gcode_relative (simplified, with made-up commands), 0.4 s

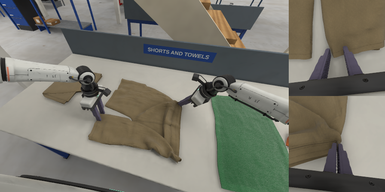R 590 -137 831, 25 40 -88, 85 -53 0, 4. L 449 299 818, -9 1 -100, -100 1 9, 35. Base. Head 9 49. Camera 147 12 1367, 65 10 -75, 15 -99 0

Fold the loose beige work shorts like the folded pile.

T1 G91 G1 X0.0 Y0.0 Z0.0 A0.0 B0.0 C0.0 S2.6
T2 G91 G1 X0.0 Y0.3 Z-3.8 A0.0 B0.0 C0.0 S28.1
